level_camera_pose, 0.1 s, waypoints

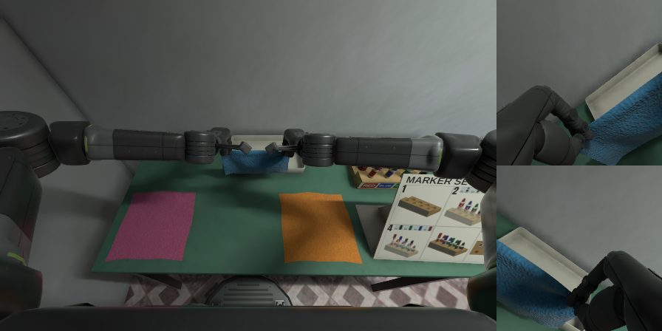R 127 488 436, -7 98 20, -4 -21 98, 0, tips 11 44 119, 21 42 123, 5 56 121, -10 43 56, -22 42 51. L -72 487 441, 7 98 20, -9 20 -97, 0, tips 13 -45 119, 23 -43 123, 5 -56 122, -10 -43 56, -22 -42 51. Base. Head 0 52. Camera 677, 0 79 61, 100 0 0
R532622359493598520496479598000t500500500i500500500m500500500r500500500l500500500 L482622360507598520491520403000t500500500i500500500m500500500r500500500l500500500 B500500500 E500500

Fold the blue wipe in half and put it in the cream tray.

R534622364493598520496480598001t506514493i497490495m500497499l501500500 L484622365508598519490520402000t505486493i496509495m500506497l501501501 B500501500
